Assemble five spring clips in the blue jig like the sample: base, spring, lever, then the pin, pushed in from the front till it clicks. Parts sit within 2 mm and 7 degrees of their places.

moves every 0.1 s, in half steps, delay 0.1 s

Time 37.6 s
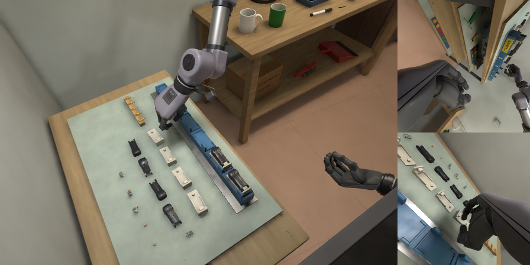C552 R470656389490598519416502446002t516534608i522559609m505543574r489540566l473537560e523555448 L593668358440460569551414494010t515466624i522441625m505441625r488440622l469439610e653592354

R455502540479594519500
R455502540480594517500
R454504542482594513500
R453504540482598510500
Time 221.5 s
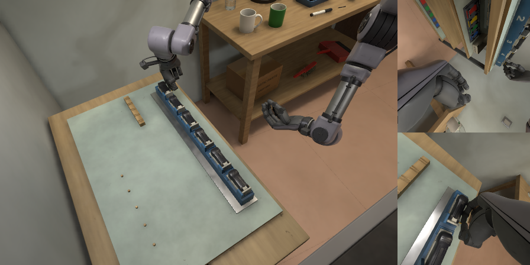C552 R469660432528591469469539587000t516540608i521551608m505544566r488542559l473539554e509581489 L555668416447460575550414489010t515466624i522441625m505441625r488440622l469439610e614592407

Ri500497498
Rt500501499i500500499m500500501r500500501l500500501
Rt500498500i500504500m500499505r500499505l500499504
Rt500495500i501507501m500500506r500499506l500499505
Rt500495501i501507502m500500506r500499505l500499504
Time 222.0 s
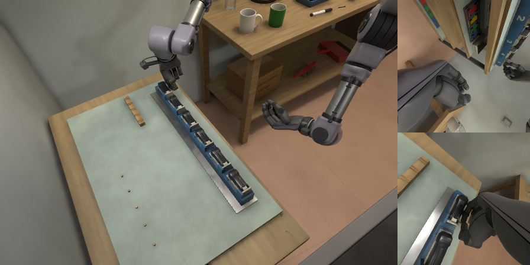C552 R469660432528591469469539587000t516538608i522554608m505544570r489541562l473539556e509581489 L555668416447460575550414489010t515466624i522441625m505441625r488440622l469439610e614592407

Ri500504501m500500505r500499504l500499503
hold
R506500503t500496500i500504500
R514500505501502499500t500493500i501507500
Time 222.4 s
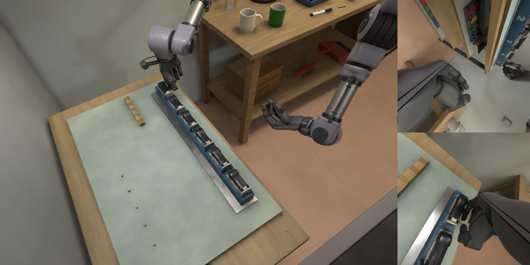C552 R470660432528591469469539587001t515535608i522558609m505544574r489540566l473538559e509581489 L555668416447460575550414489010t515466624i522441625m505441625r488440622l469439610e614592407

R523496497506506491500t500490500i501510500
R524492484508510483500
R519492477507508487500
R514498480503504494500
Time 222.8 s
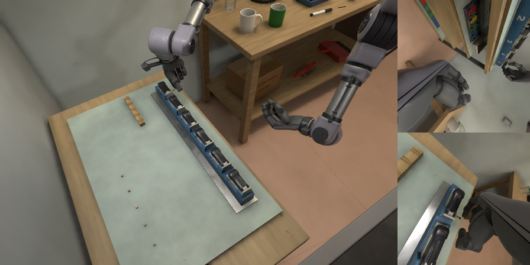C552 R474659430533590471477537590016t515525608i523568610m505544575r489540566l473538559e510583486 L555668416447460575550414489010t515466624i522441625m505441625r488440622l469439610e614592407

R510500490
R501500496
hold
hold
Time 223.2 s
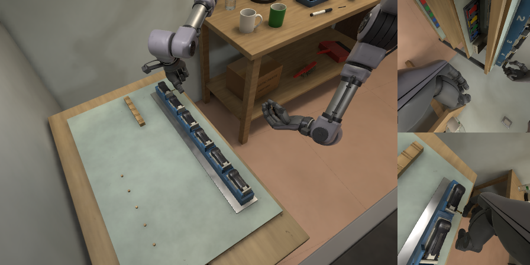C552 R476659429534590471477537590017t515525608i523568610m505544575r489540566l473538559e511584485 L555668416447460575550414489010t515466624i522441625m505441625r488440622l469439610e614592407

R499502499
R494504497
R490502493
R489498495
R486496492
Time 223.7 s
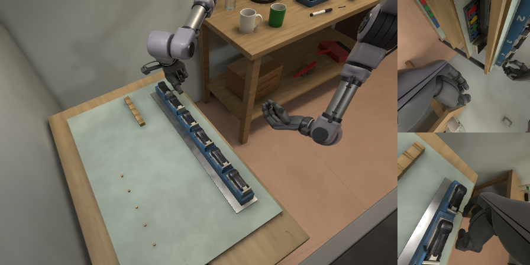C552 R475660428534590471478537590017t515525608i523569610m505544575r489540566l473538559e510584483 L555668416447460575550414489010t515466624i522441625m505441625r488440622l469439610e614592407

R484498490
R483498489
R484498490
R481496488i500498499
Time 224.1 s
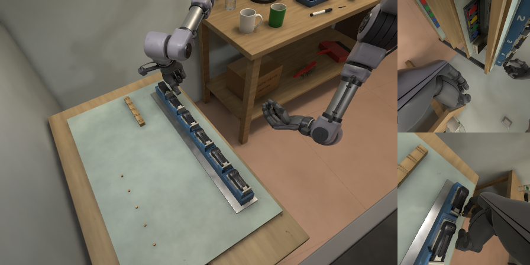C552 R473660427534589471478537590017t515525608i523570610m505544575r489540566l473538559e508584482 L555668416447460575550414489010t515466624i522441625m505441625r488440622l469439610e614592407

R479494485
Ri500497499
R486496492i500497499
hold
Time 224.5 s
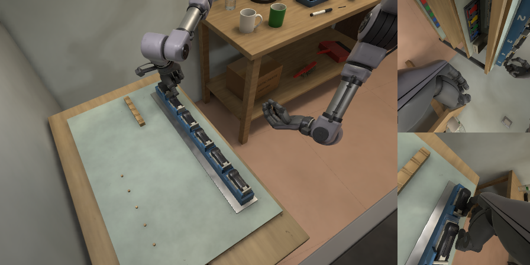C552 R471659426534589472478537590018t515524608i523570610m505544575r489540566l473538559e507584481 L555668416447460575550414489010t515466624i522441625m505441625r488440622l469439610e614592407

Ri500497499
R490496493i500497499
R501498501
R513494507t500498500i500499499
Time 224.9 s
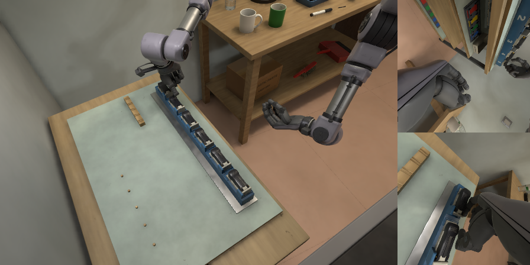C552 R472660427534590471478537590017t515524608i523569610m505544575r489540566l473538559e507584482 L555668416447460575550414489010t515466624i522441625m505441625r488440622l469439610e614592407

R514468508500496503500t500494500i500504499
R510440507501490504500t500491501i501510501
R506424503499470516500t500489505i501512506
R510420501496448530500t500489510i501512511
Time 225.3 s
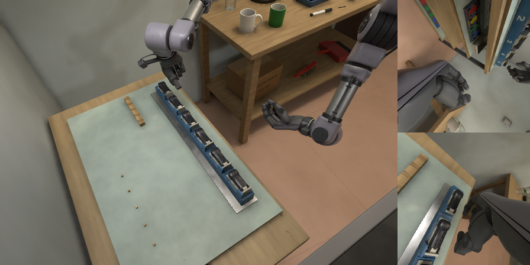C552 R473651428532591473472536589027t515517609i523575610m505544575r489540566l473538559e508583486 L555668416447460575550414489010t515466624i522441625m505441625r488440622l469439610e614592407

R516426501495434540500t500489513i501511513
R514438503496434541500t500490511i500506510
R509448503498444534500i500503505
R506462503498460525500i500503502
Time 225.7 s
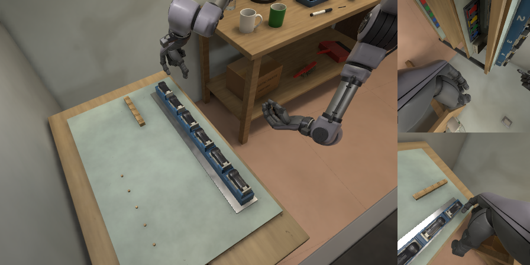C552 R475636429517597481428525565047t515503623i524588625m505544575r489540566l473538559e526582491 L555668416447460575550414489010t515466624i522441625m505441625r488440622l469439610e614592407

R503480500499478516500
hold
hold
hold
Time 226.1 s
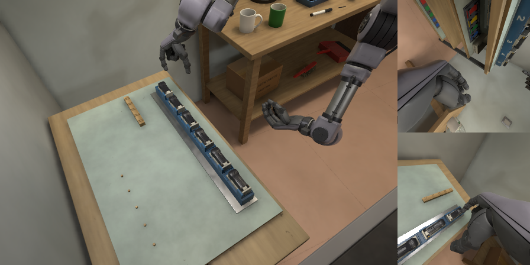C552 R475633429511598483418519554050t515502625i525591626m505544575r489540566l473538559e535580493 L555668416447460575550414489010t515466624i522441625m505441625r488440622l469439610e614592407

hold
hold
hold
hold
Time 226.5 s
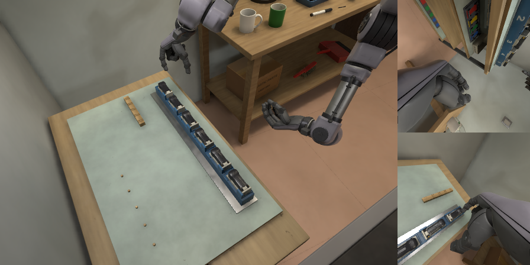C552 R475633429511598483418519554050t515502625i525591626m505544575r489540566l473538559e535580493 L555668416447460575550414489010t515466624i522441625m505441625r488440622l469439610e614592407

hold
hold
hold
hold
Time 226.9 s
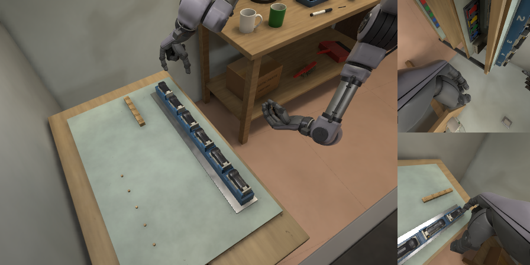C552 R475633429511598483418519554050t515502625i525591626m505544575r489540566l473538559e535580493 L555668416447460575550414489010t515466624i522441625m505441625r488440622l469439610e614592407

done
